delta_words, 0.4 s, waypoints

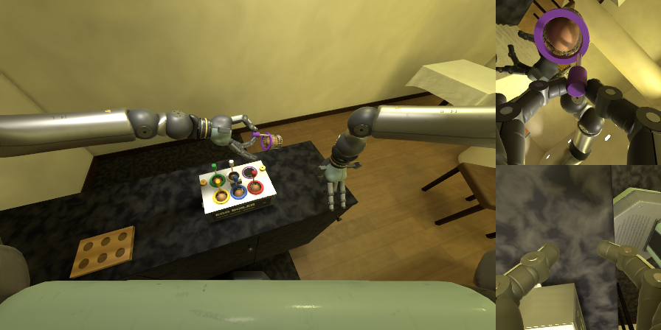R 304 574 349, 2 100 0, 20 0 -98, 34, tips 0 -27 145, 23 101 130, 0 25 147, -23 101 131. L 17 370 425, 89 36 27, 10 -74 66, 11, tips 0 13 143, 23 -77 145, 0 -15 145, -23 -78 145. Base. Head 0 52. Camera 1613, 0 79 62, 100 0 0

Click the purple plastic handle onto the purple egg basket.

R right 1 tipaway 0 open 1t500500500i500502499r500502498 L right 2 up 1 near 1 cw 1 tipright 2 close 11t500470482i500499500m500546466r500500500 B500500500 E500500
